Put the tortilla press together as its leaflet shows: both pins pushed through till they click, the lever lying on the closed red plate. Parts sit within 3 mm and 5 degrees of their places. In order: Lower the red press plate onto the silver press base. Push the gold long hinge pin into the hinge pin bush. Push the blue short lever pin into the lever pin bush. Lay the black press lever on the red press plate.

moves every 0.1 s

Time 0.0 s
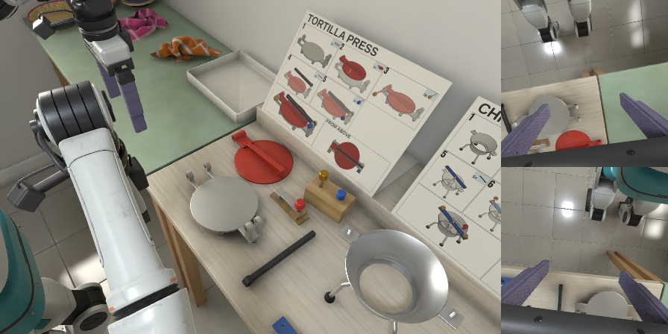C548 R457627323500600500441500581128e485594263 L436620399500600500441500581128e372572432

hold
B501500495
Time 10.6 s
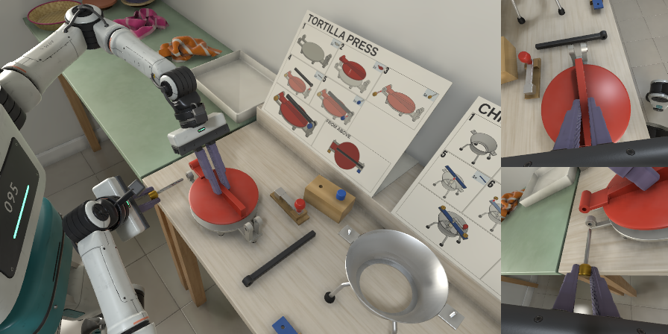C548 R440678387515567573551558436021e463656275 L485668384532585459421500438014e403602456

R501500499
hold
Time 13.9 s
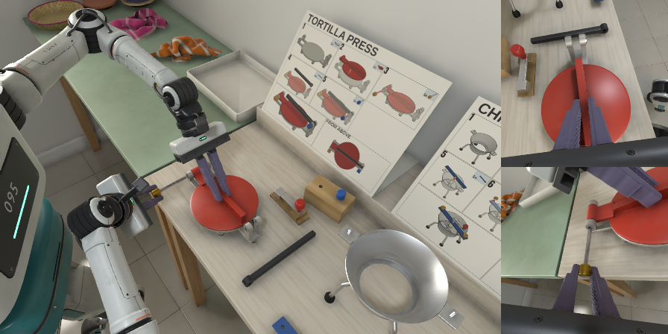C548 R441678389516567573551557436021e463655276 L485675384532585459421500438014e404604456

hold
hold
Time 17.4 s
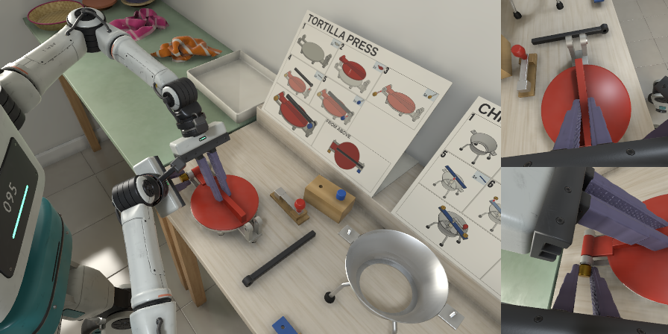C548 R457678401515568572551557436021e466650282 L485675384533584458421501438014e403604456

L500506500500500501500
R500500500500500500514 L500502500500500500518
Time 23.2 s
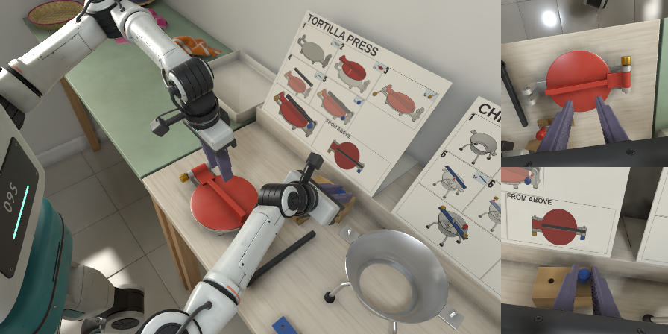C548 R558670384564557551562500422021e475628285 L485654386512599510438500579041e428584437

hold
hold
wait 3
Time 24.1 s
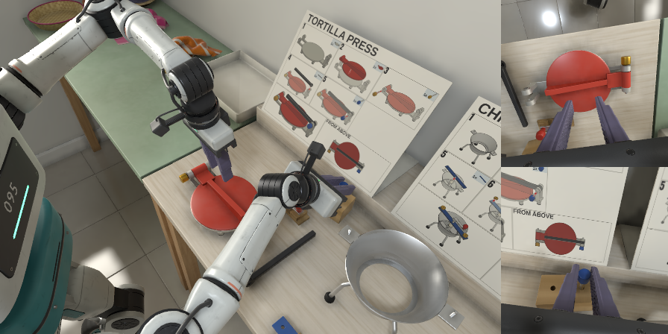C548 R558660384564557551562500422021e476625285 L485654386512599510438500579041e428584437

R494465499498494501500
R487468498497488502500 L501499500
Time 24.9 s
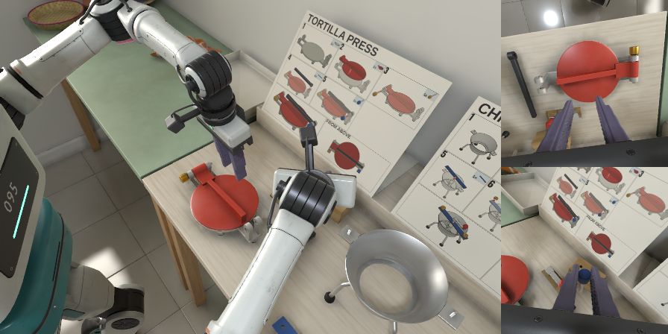C548 R536637368521565573598487483021e480615262 L494649383512599509438500579041e433583431

R466484452498467486500 L522491487
R467487449499468483500 L524492484
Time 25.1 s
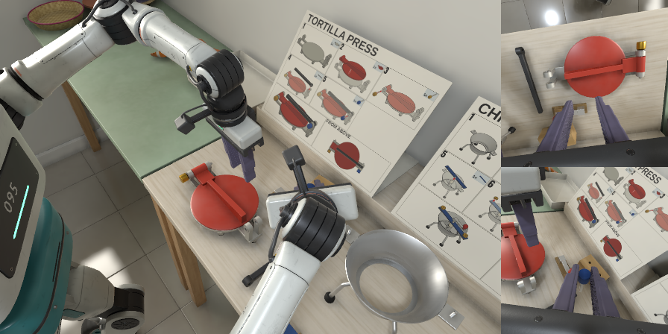C548 R529633357511563576596475507021e479617252 L499647380512599509438500579041e436582427

R468490448500469480500 L530496474
R470493447500470478500 L534501463
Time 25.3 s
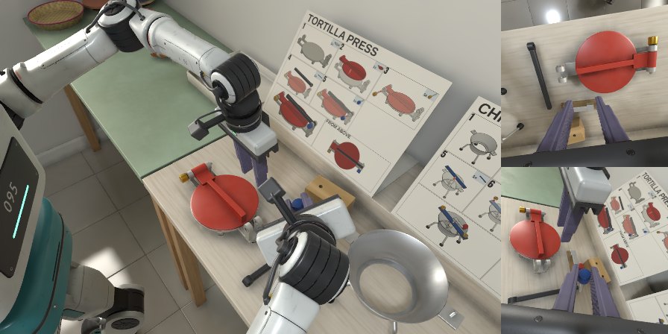C548 R522631346504562578587459528021e476619242 L506646374511599509438500578041e441582420

R471497445500472475500 L531510456
R471499446501473472500 L524518453
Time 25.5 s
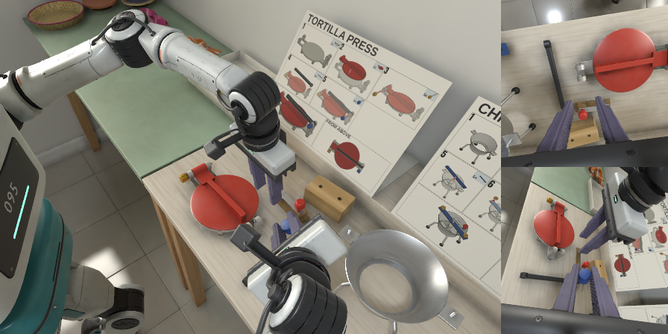C548 R518630337501561579575447540021e472621232 L511648366511599510438499579041e447584409

R471503448501474470500 L514526453
R472506450500475468500 L505533455e511513464
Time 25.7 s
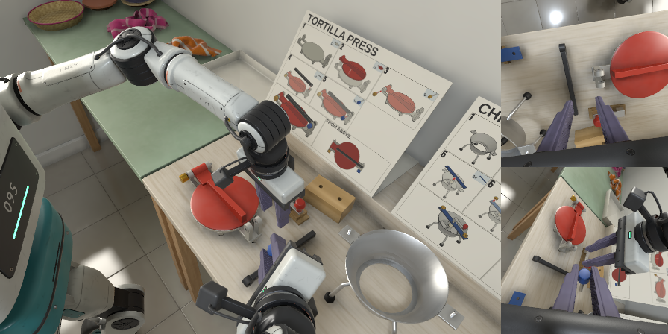C548 R510631323500560580545429553021e465623222 L515655354511599510438499578041e451587399

R474510453500476467500 L495538461
R475512457499477466500 L489539468
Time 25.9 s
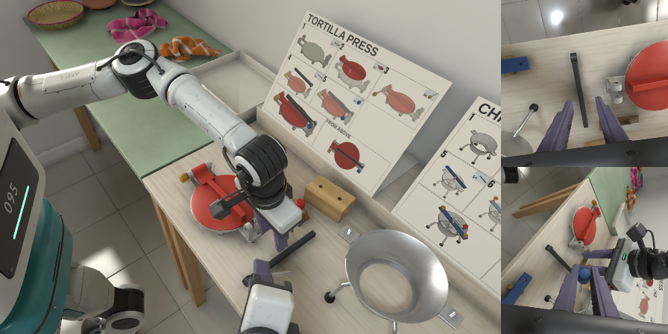C548 R506632315501559581523422557021e457625213 L514662347511599510438499578041e452590393

R476515463499479465500 L488537479
R477517469498481466500 L490532487
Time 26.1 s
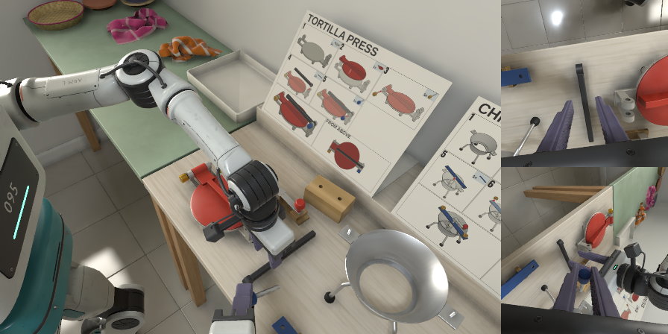C548 R499636305505558581485420558021e448625204 L511672342512599510438500578041e453594391

R481515476498485471500 L495524495
R486512483498489478500 L498517498
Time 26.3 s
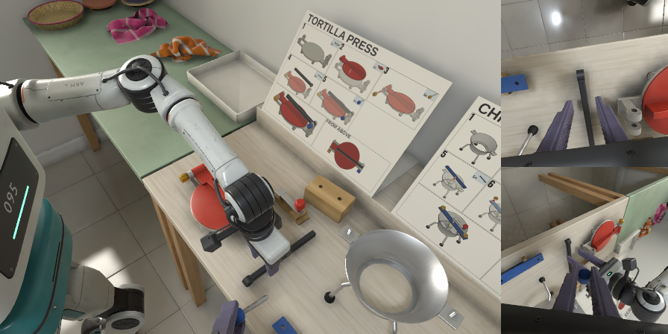C548 R496639300509558581464426557021e438622198 L510676341512599510438500578041e454597390

R493507491498493488500 L500509500
hold
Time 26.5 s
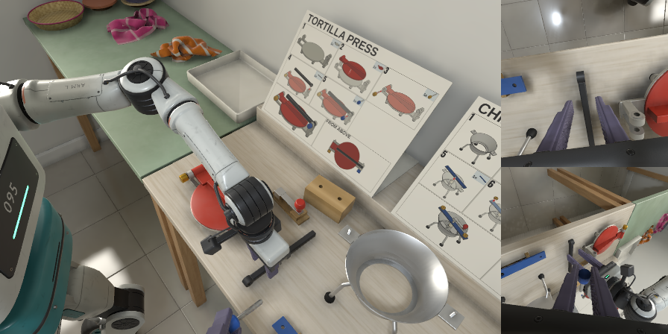C548 R494640299510558581457429556021e434620195 L510678340512599510438500579041e454598390

hold
hold
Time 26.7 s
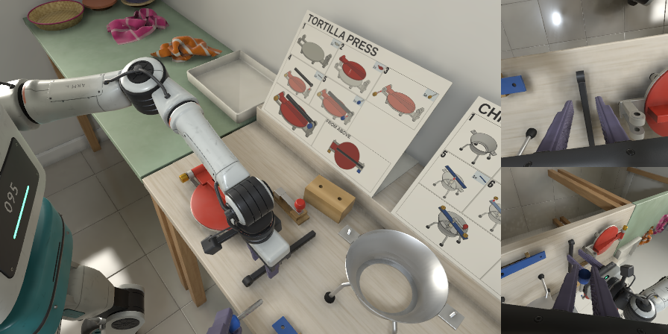C548 R494640299509559581457430556021e434620195 L510678341512599510438500579041e454598390

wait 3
R500500499
hold
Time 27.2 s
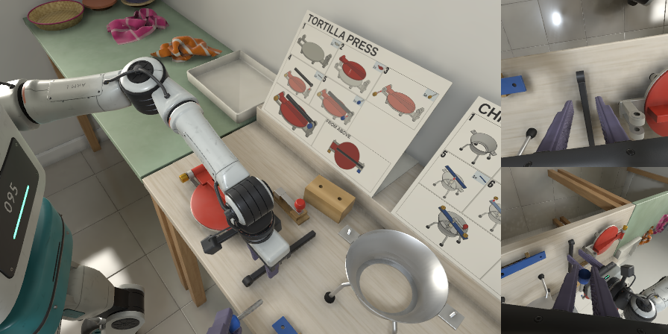C548 R494640299509558581457430556021e434620195 L510678341512599510438500579041e454598390

hold
hold
L500504500
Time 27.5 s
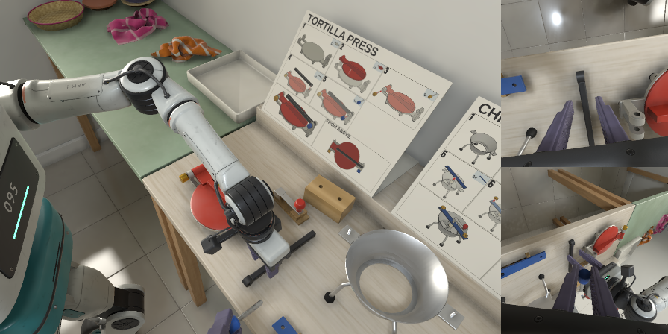C548 R495640298509558581457430556021e434620195 L510678341512599510438500579041e454598390

L500507500
L500510500
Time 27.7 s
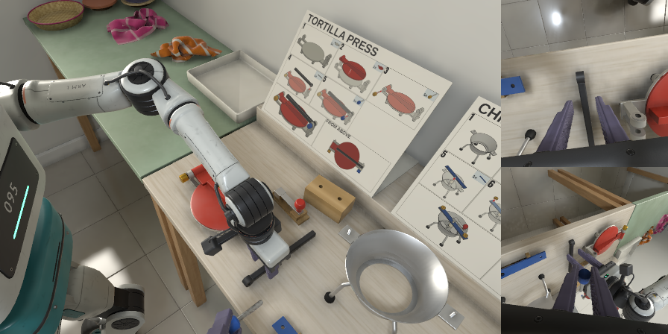C548 R495640298509559581457430556021e434620195 L510679341512599510438500579041e454599390

L500512500
L500511500
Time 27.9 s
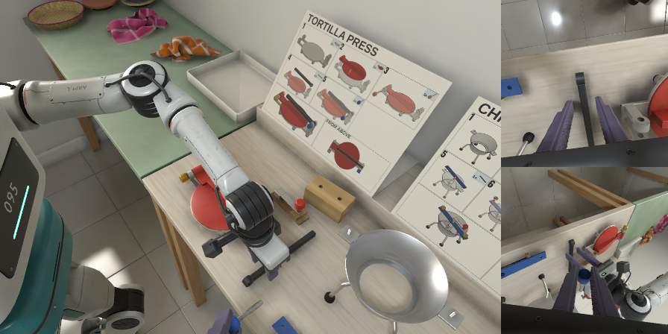C548 R495640298509559581457430556021e434620195 L510682341512599510438500579041e454600390

L501508500
hold
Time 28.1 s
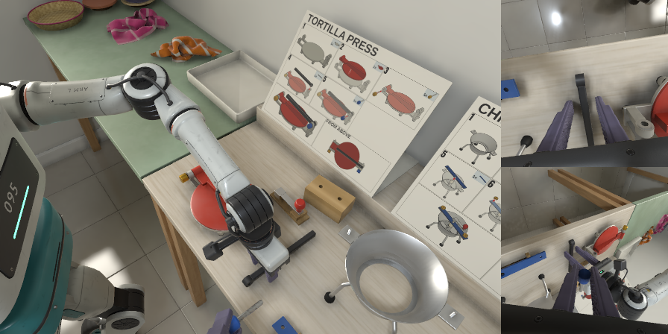C548 R495640298509559581457430556021e434620195 L510684341512599510438500579041e454601390

L500501500
L500500500500500500460
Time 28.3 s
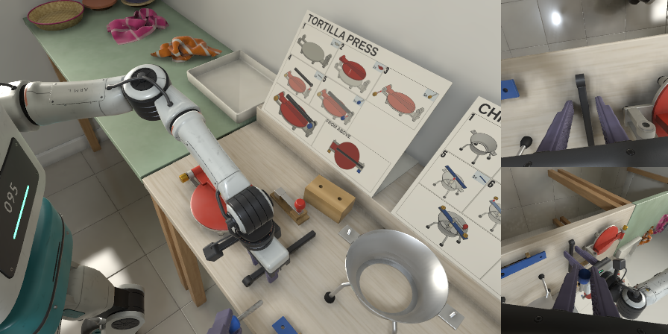C548 R495640298509558581457430556021e434620195 L510684341512599510438500579041e454601390

hold
hold
hold
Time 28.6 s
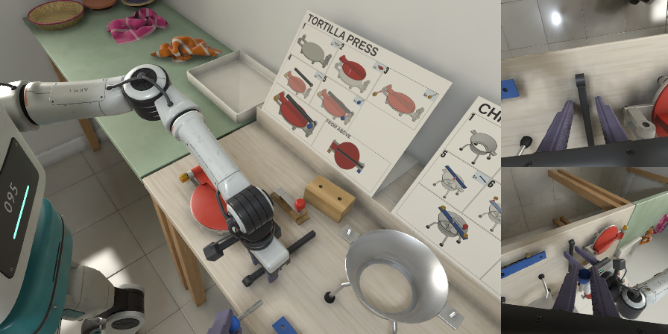C548 R495640298509558581457430556021e434620195 L510684341512599510438500579038e454601390

hold
hold
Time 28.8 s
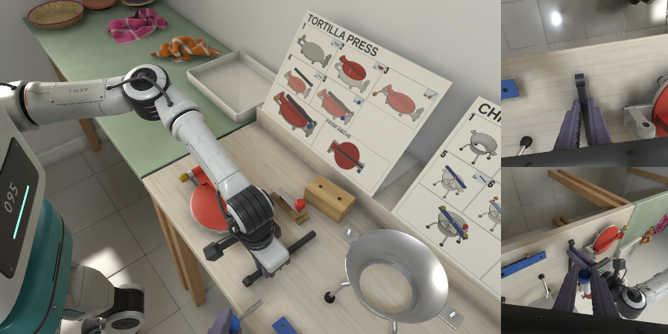C548 R495640298509558581457430556021e434620195 L510684341512599510438500579013e454601390

hold
hold
L500488498500498499500
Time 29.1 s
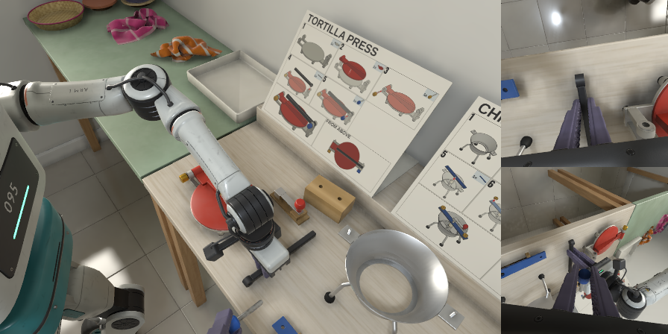C548 R495640298509558581457430556021e434620195 L510684341512599510438500579013e454601390

R500500501 L500474497499495498500
R499503506 L498459494499487497500
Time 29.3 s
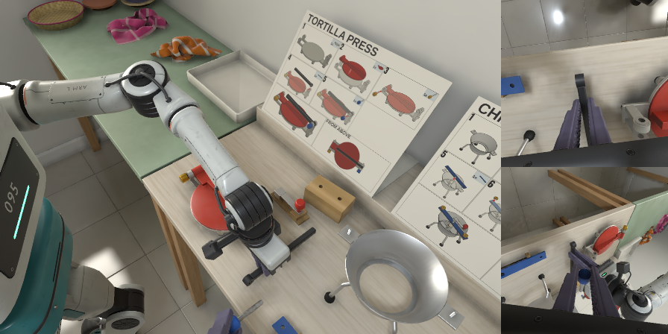C548 R495640298509558581457430556021e434620195 L510681340513599510436501577013e454598390

R497507512 L495450492498478495500
R497508515 L489444497497470493500
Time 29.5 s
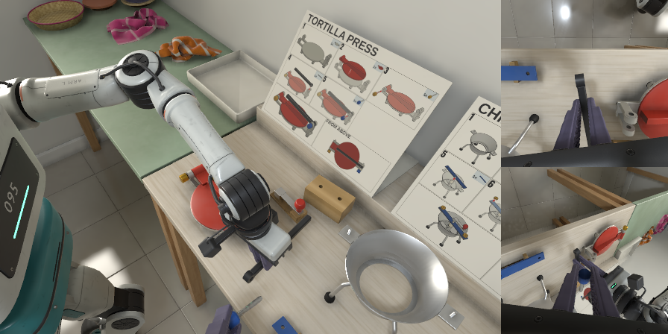C548 R494641300509558581457430556021e435621196 L510671339514598510427504568013e453592390

R496509518 L481444507497464493500
R494516531 L473452521496460495500
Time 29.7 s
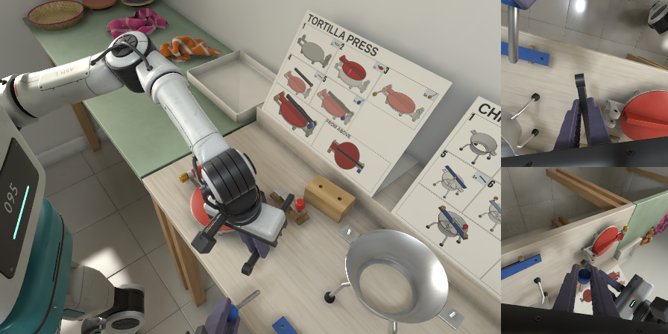C548 R493644305509559581457430556021e437623197 L505655339518598512410511542013e451584392

R491524544e520520516 L468462534495459498500e482470533
R490528551501501499500 L470478545496459501500e482479537
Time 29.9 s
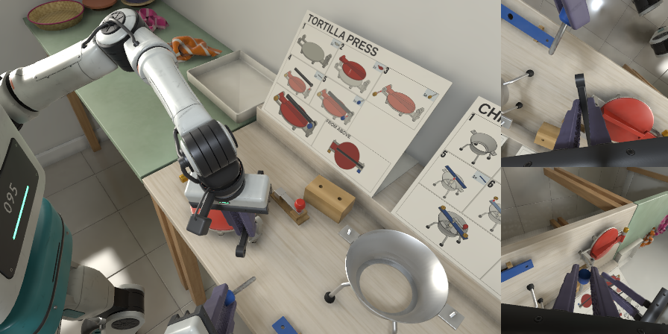C548 R491649314509558581457429556021e442628201 L499647346516598514402515512013e447577400

R490528552 L475494549497459504500e486492535
R490528552 L488514545498461507500e495506525
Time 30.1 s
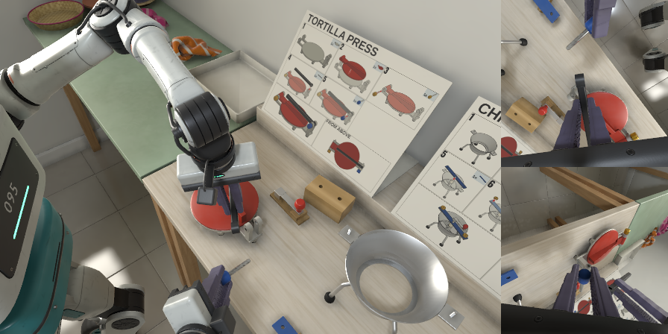C548 R489655326510558581457429556021e447634207 L493645356510598515403513481013e443575408

R490528550 L501529539499464510500e503517512
R492527543 L509536527500472509500
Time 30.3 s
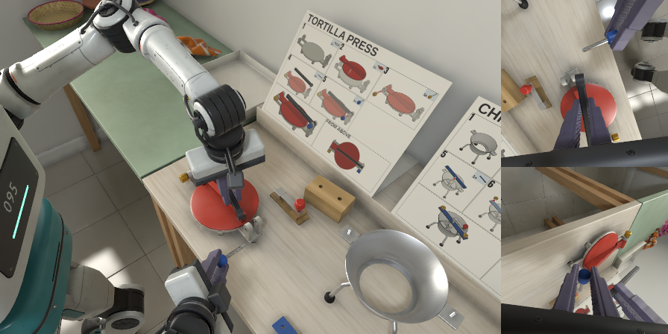C548 R487660334510558581456429556021e452640215 L492649363502599515408507460013e444578411

R494524534 L512534515501482506500
R496518521 L508524507501491503500
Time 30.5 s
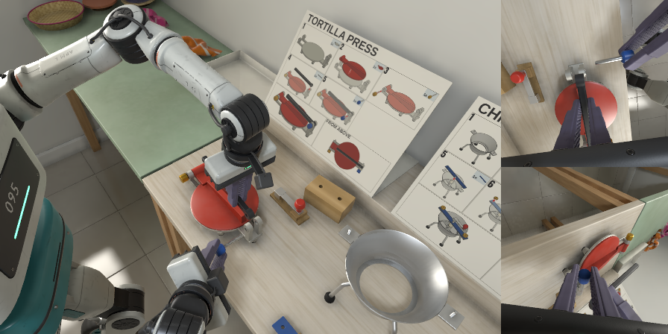C548 R485667345510558581456429556021e455645221 L495658369491599514419501442013e446584409

R498513509 L504515503
R499507503 L502507500500499499500
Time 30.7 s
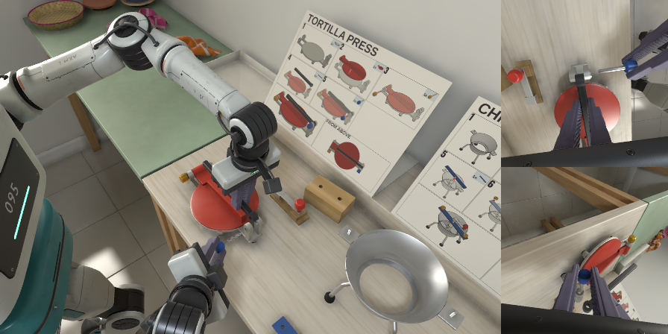C548 R484669347510558581457429556021e455647223 L496661369489598514420500439013e447586409

L500502499
hold
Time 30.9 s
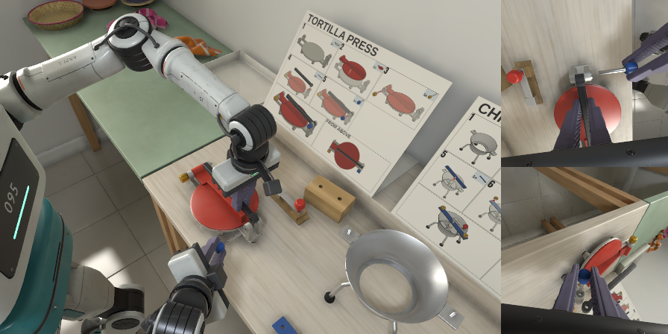C548 R484670348510558581457429556021e455647223 L496663369490598514421500439013e447586409

hold
L500499501
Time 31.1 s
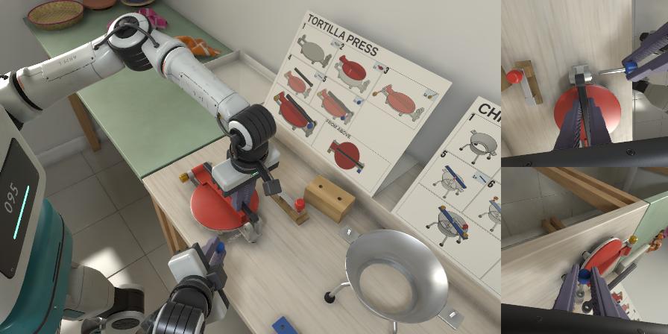C548 R484670348510558581457429556021e455647223 L496663369490599514421501439013e447586409

hold
L500501501
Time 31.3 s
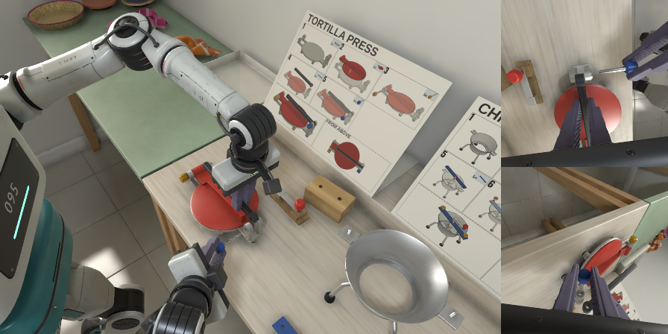C548 R484670348510558581457429556021e455647223 L496663370490599514421500439013e447586409

L500503500
L500503500
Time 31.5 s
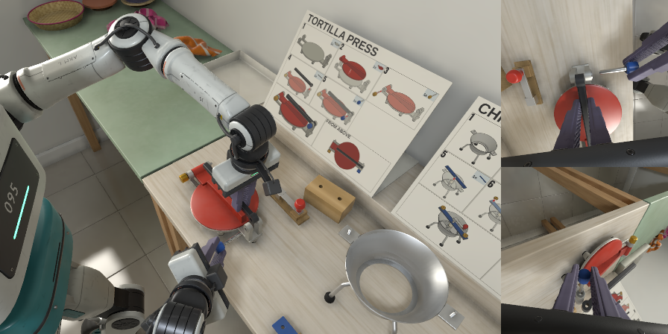C548 R484670348510558581457429556021e455647223 L496663370490599514421500439013e447586409

hold
hold
R501500501 L500502500
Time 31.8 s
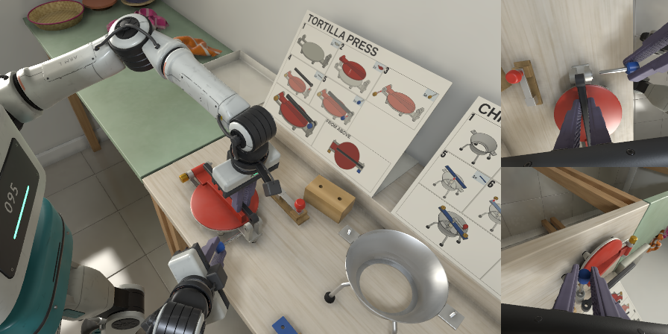C548 R484670348510558581457429556021e455647223 L496664370490599514421500439013e447586409

R502500502 L500505500
R503500503500499500500 L499509500501500501500
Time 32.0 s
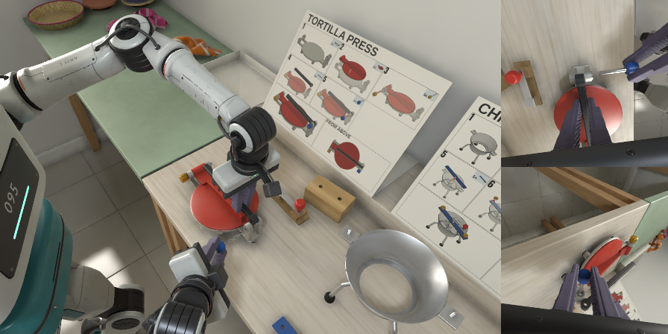C548 R485670348510558581457429556021e455648223 L496665370490599514421500439013e447587409

R503500503 L499511500
R503500502 L500511500
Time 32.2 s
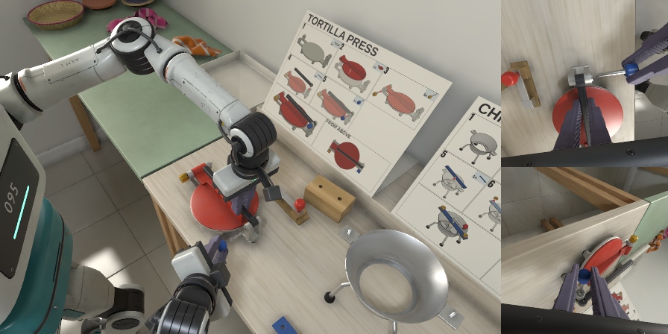C548 R485670349509558581456429556021e456648224 L496667370489598515421500439013e448588409

R503500502 L500509500
hold
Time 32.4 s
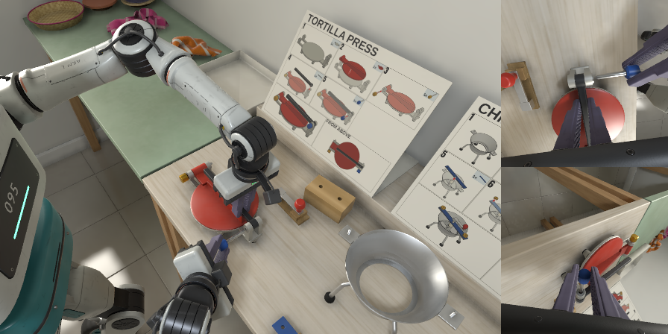C548 R486670349510558581456429556021e456648225 L496669370489598515421500439013e448589409

L500501500
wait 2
R501500501
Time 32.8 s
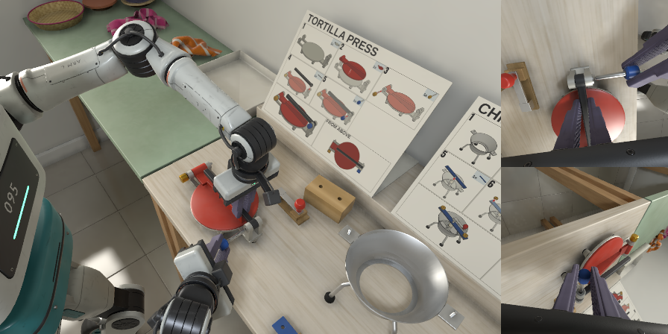C548 R486670349510558581456429556021e456648225 L496669370489598514421500439013e448589409

R502500502
R503500503
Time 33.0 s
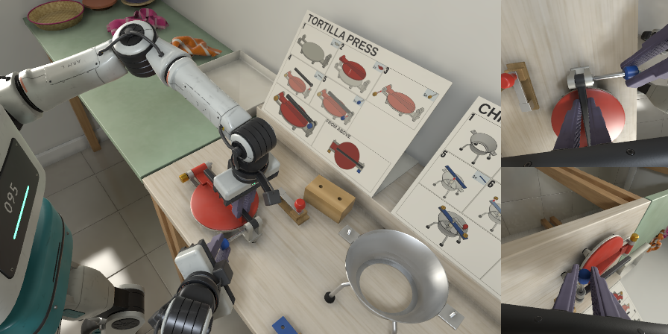C548 R486670350510558581456429556021e456648225 L496669370489598514421500439013e448589409

R505500504
R507499505
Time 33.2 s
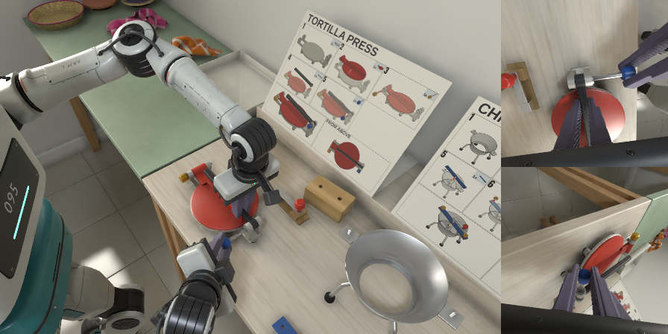C548 R487671350510558581456429556021e457648226 L496669370489598514421500439013e448589409

R508499506
R508500506 L500504500
